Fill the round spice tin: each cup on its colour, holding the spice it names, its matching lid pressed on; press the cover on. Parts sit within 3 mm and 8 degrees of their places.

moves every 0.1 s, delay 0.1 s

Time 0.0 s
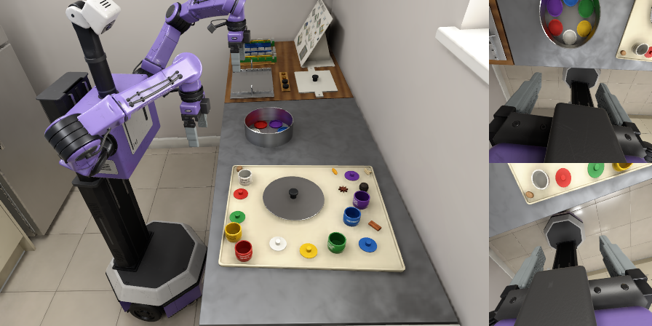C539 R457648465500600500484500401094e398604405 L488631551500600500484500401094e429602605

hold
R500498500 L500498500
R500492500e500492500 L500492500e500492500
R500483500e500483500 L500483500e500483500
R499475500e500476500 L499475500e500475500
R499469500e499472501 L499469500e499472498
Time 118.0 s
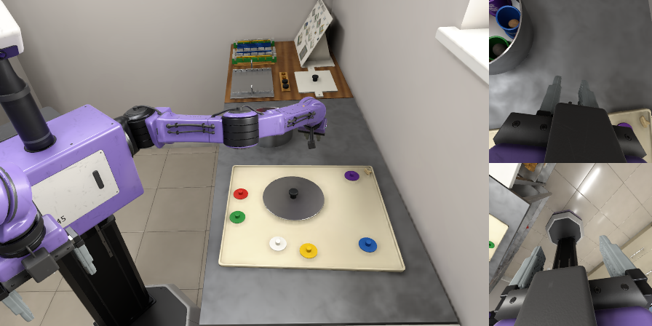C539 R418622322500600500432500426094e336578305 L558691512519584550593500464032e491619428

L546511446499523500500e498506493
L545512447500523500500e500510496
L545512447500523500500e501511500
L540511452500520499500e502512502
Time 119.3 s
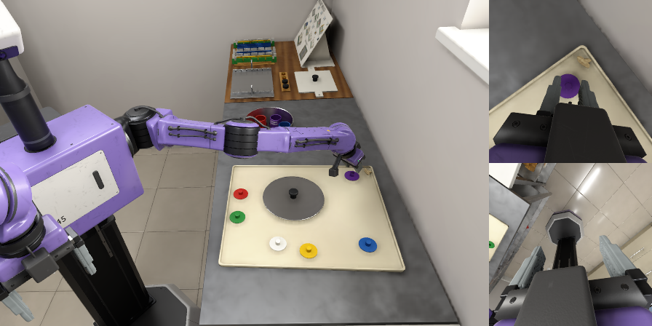C539 R418622322500600500432500426094e336578305 L587699478541585534564500423032e491626427

L500509500
L501517500
L501519501
L501515501
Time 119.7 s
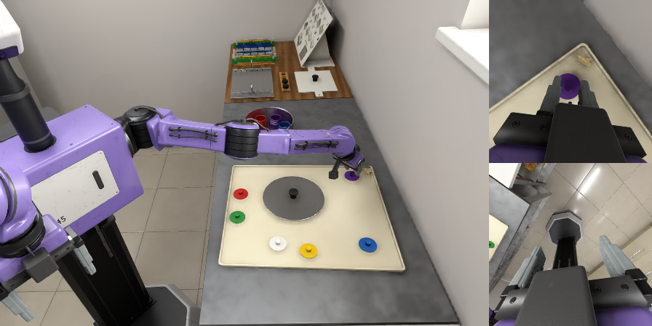C539 R418622322500600500432500426094e336578305 L587703478541585534564500423032e491628428

L500509501
L499504500500500500468
L499502500
hold
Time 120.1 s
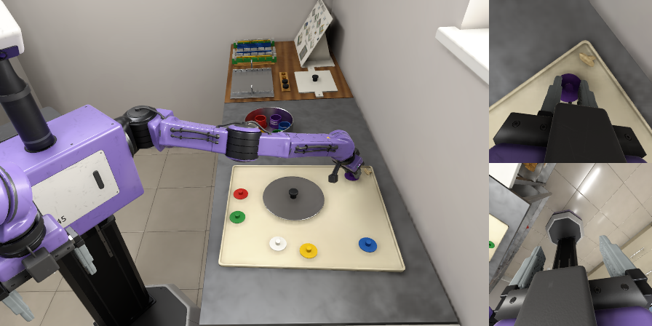C539 R418622322500600500432500426094e336578305 L587706478541585534564500423016e492630429

hold
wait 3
L500487500
L499471501
L496454507e496470491
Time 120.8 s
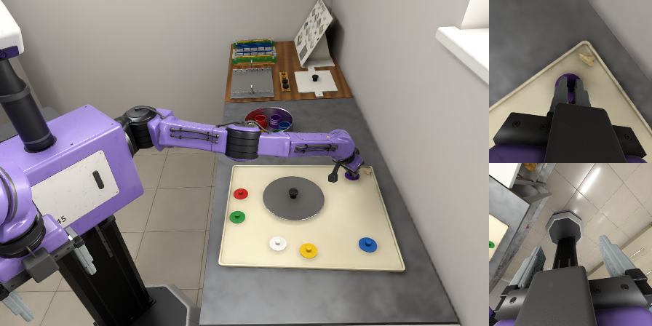C539 R418622322500600500432500426094e336578305 L587704478541585534564500423014e492630429

L489448515500501500500
L479457530
L470472543500501500500
L464488553e498470512
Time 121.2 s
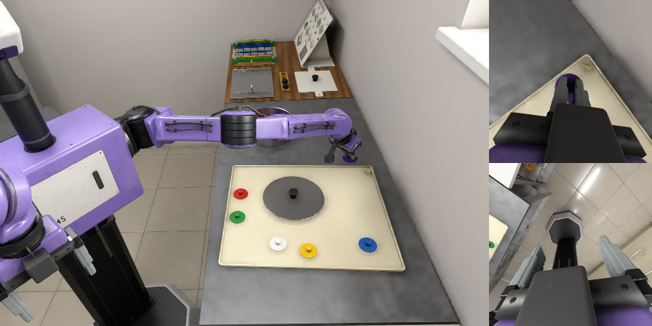C539 R418622322500600500432500426094e336577305 L582688484541585533563500422014e490617426

L463496556500501500500
L462500556
L462500555500501500500
L461500554e499479533
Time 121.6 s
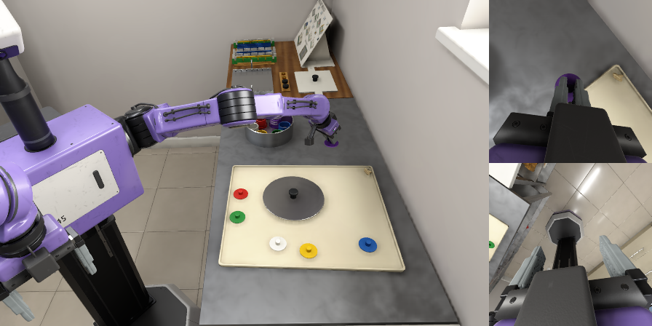C539 R418622322500600500432500426094e336577305 L569686504542585533562499422014e489606433

L461500555500501501500e498482535
L462500555501501501500e497484538
L462500556501502500500e495485541
L462500555
